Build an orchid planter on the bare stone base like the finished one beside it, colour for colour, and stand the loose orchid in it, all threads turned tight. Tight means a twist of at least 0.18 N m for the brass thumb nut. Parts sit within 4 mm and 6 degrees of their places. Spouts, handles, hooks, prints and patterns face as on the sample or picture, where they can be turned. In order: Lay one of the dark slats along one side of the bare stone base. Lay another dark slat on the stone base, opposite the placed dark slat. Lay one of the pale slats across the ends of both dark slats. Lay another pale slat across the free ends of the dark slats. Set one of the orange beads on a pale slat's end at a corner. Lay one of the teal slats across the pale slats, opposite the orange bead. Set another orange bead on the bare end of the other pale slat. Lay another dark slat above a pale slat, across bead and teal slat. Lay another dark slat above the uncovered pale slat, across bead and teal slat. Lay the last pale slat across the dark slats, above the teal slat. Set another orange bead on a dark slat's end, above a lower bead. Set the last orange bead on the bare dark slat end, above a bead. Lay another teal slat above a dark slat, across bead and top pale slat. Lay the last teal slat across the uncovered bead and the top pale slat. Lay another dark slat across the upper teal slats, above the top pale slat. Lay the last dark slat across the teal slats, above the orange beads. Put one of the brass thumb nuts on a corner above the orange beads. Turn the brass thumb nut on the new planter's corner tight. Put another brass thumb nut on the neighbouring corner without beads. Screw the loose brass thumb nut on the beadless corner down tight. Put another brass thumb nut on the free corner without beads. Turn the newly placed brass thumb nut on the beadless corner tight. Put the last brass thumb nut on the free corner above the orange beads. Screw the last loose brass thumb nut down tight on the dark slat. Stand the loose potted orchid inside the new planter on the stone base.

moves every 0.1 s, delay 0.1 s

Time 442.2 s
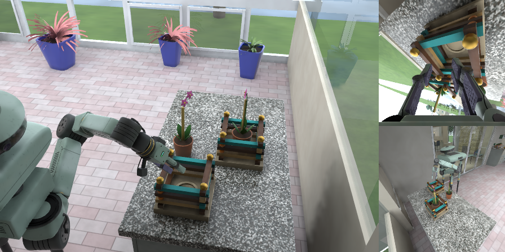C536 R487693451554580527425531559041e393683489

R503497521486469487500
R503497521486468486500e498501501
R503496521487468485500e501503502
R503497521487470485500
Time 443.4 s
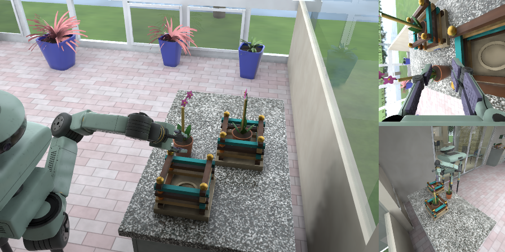C536 R491689479549568555480570432041e389681489

R498497526493472476500
R498497525494474476500
R497497526495474474500e501510504
R496497526497475473500e502513505
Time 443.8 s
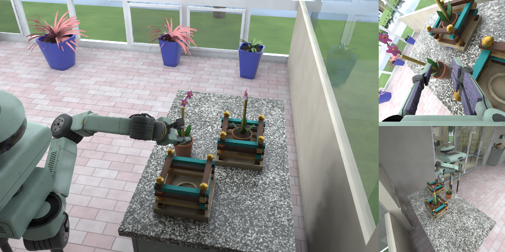C536 R491687490546559566533558425041e388683490

R495497526498476473500e501512505
R495497527499477472500
R495497525500479473500
R494498521500482477500e500504501
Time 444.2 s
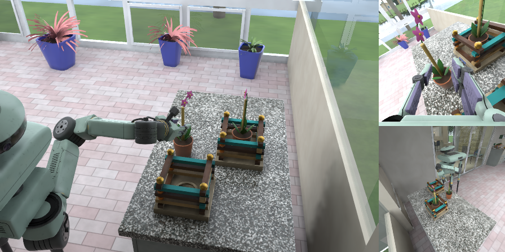C536 R489686503539545580580527446041e389689492

R495498516500486482500e499499499
R496498511501491488500
R498499506501495494500
R500500502500498498500
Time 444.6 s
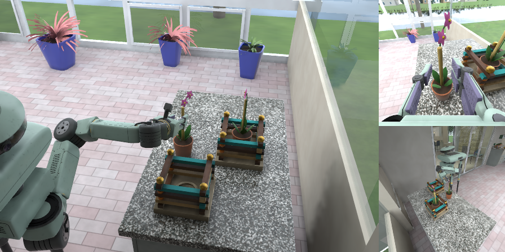C536 R487685511532535588593502465041e389690492

R500500500500499499500
hold
hold
hold
